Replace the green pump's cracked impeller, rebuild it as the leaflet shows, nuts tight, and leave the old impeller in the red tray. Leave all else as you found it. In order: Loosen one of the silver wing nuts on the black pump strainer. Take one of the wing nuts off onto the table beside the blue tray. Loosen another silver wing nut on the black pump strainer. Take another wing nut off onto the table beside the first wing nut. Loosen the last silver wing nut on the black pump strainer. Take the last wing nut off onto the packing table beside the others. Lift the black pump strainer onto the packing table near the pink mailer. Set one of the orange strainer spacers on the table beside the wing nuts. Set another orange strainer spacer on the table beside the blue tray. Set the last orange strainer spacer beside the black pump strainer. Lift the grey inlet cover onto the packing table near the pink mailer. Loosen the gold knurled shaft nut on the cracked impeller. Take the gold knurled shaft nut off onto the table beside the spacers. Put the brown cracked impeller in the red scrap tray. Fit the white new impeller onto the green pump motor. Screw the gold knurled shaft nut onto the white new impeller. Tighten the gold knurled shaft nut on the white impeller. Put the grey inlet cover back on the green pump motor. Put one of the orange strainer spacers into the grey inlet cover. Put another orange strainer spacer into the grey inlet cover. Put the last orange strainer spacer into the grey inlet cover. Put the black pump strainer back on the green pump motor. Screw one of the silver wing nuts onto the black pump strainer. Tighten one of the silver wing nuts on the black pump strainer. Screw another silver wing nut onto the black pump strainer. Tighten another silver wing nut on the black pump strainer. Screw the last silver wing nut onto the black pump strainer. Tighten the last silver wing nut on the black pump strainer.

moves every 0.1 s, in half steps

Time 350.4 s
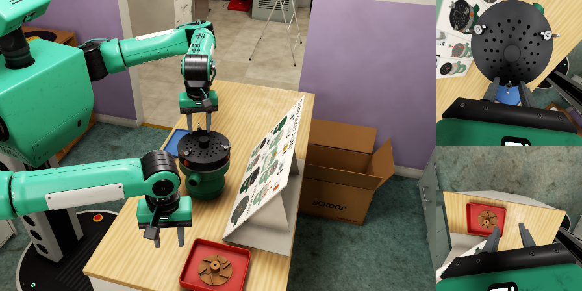C538 R473675380500600500400500493042e382615360 L487670484501600500401501485044e484631575

L496478500
L488480484
L478492466
L466500466
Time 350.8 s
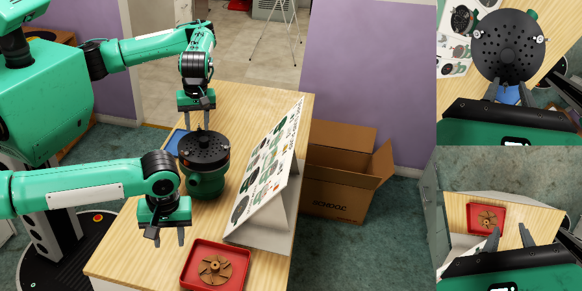C538 R473675380500600500400500493042e382615360 L485667481501600500401500485044e485629572

L458500478
L458498502
L462498522
L472498536
